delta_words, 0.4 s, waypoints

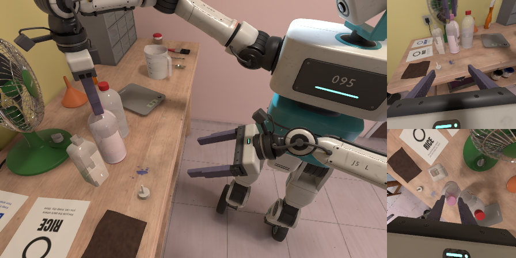R -260 371 457, 0 100 0, -50 0 87, 42. L 31 459 353, -84 51 20, 24 0 97, 105. Camera 601, 3 71 71, 100 -4 0

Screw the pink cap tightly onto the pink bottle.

R right 0 tipaway 0 close 18 L right 0
